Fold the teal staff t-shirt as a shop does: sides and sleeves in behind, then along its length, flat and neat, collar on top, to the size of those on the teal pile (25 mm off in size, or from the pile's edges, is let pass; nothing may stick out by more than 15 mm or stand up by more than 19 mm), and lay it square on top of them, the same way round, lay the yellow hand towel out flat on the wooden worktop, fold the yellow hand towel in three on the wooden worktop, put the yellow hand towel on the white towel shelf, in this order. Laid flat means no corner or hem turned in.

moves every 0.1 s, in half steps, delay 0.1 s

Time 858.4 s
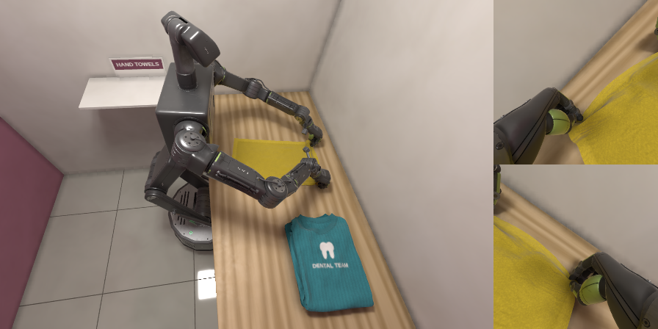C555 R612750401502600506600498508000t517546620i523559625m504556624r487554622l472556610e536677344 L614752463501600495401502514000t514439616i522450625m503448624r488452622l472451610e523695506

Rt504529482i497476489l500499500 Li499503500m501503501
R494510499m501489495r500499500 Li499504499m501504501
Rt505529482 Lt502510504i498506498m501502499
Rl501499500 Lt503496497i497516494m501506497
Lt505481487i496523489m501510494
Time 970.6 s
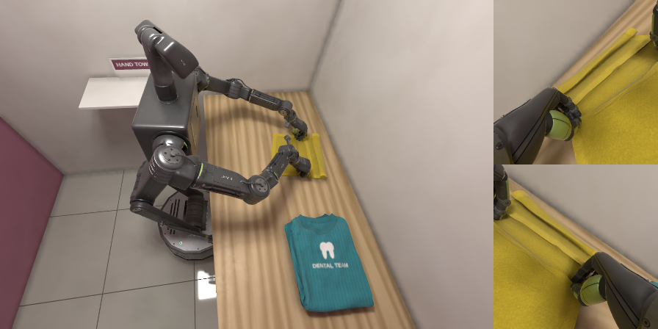C555 R591751416503600505600497502000t513543621i516559625m504557624r487554621l472555609e522686350 L595752472503600494401504514000t515455621i520441625m504442624r488445621l472443609e498695504

Rt507533480i504476489r500499500l501499500 Li499523490m501511495l500501500
Rm500488495 Lt505469481m501511495r500501500l500502500
Ri503475489r500499500 Lr500501500
Rm501488495r500499500l500499500 Lm500511495r500502500
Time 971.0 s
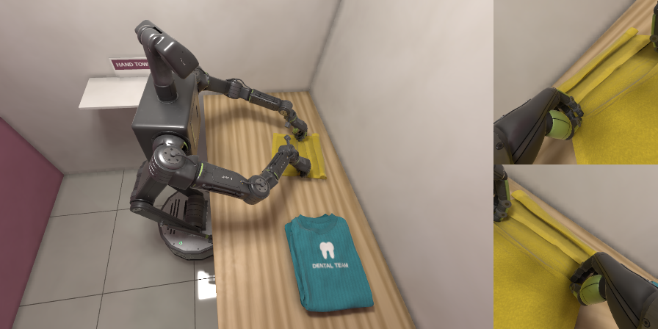C555 R591751416503600505600497502000t515544622i520559625m503557624r487553621l473555609e522686350 L595752473503600494401504514000t517454621i526443625m504444624r488447621l472445609e498695504

Lt504469480
Rt505533480r500499500
Rr500499500l500499500
Ll500501500
Ri497475489r500499500 L496506501m502510496
R496504498t505534479 L496502501
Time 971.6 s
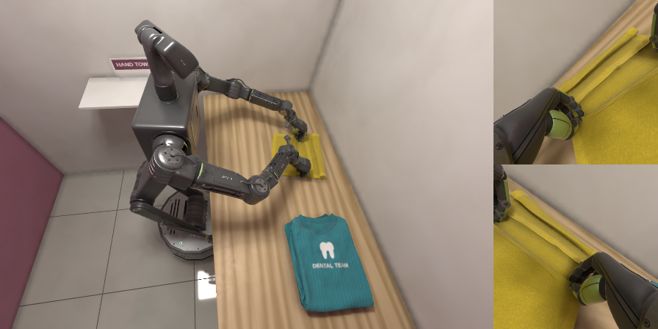C555 R591751416503600505600497502000t516543622i523559626m504556625r487552622l473553610e522686350 L595752473503600494401504514000t517454621i527443625m504445624r488448621l472446609e498695504

R496498498 L496498501
R495494496i497475488m501487494r500499500 L494492499i493522490
R495488496t505535479l500499500 L496486498t503468480
R496482498 L497482499
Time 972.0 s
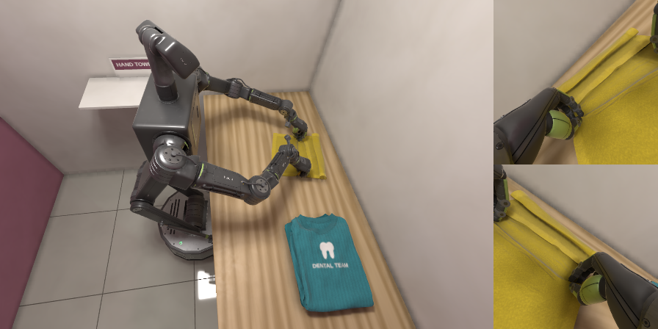C555 R590749416502600505600497502000t515543622i521558626m504556625r487551622l473553610e523686349 L594751473502600495401503514000t515453621i523442625m504445624r488448621l472447609e498695505

R496478498r500499500 L497478499500500500500i497524489m500511495r500501500
R498478497i499474488 L497478499
R499480498 L497480499l500501500
R499484498 L499484498t506468480r500501500
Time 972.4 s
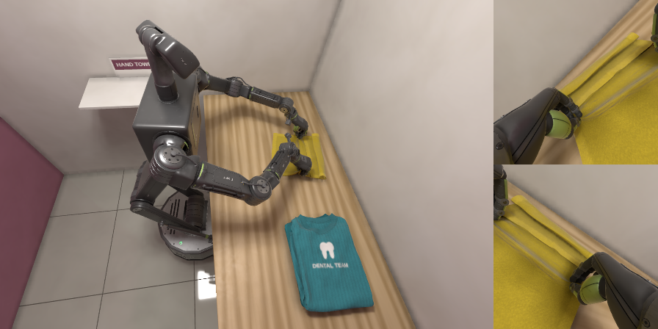C555 R590745416503600505600497502000t515544622i522559626m505556625r487551622l473552610e523684348 L594747473502600494401503514000t514453621i521442625m502446624r488449621l472447609e498694506

Rr500499500 L499490498
R498496497t505535478
hold
Rl500499500
Li498525488
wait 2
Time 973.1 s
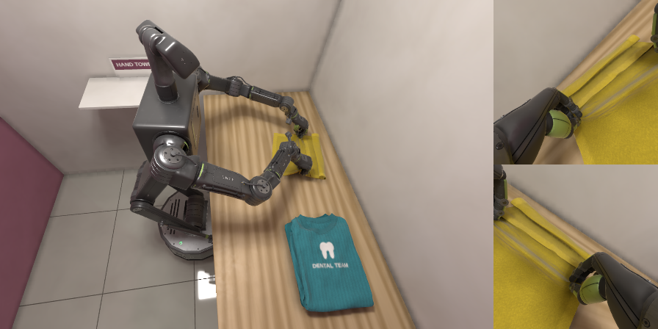C555 R590745416502600505600497502000t516544622i522558626m505556625r487550622l473551610e523684348 L594746473502600494401503514000t515453621i522442626m502445625r488450621l472448609e498693506

hold
R499500498 Lt506468479
L499496498
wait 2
R496490498 L497490499
R496482498 L497484499
